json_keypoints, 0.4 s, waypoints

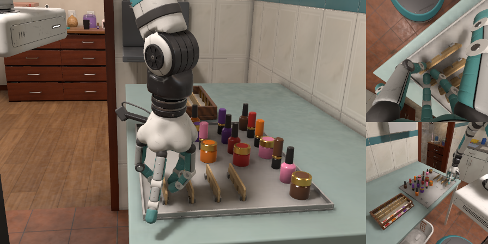R 490 -192 45, -4 13 -99, 97 23 -1, 15, tips 0 -15 147, 113 -36 129, 9 12 147, -10 12 146, -109 -35 133. Base. Camera 569 -847 394, -7 94 -33, 100 9 3
{"arm": {"points": [494.9, -208.4, 163.6, 473.5, -196.3, 44.9, 507.1, -188.3, 44.6], "thumb": [0.0, -15.2, 146.7], "index": [112.7, -36.4, 129.1], "middle": [9.1, 12.4, 146.8], "ring": [-9.5, 12.0, 146.3], "little": [-108.5, -35.2, 133.1]}, "base": [0.0, 0.0, 0.000]}

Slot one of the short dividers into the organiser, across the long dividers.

{"arm": {"points": [494.9, -208.3, 154.2, 473.6, -196.4, 35.4, 507.4, -188.4, 35.3], "thumb": [0.0, -15.7, 146.5], "index": [113.0, -36.4, 128.9], "middle": [9.8, 13.0, 147.0], "ring": [-9.0, 11.5, 146.3], "little": [-112.4, -36.3, 129.2]}, "base": [0.0, -0.1, 0.000]}
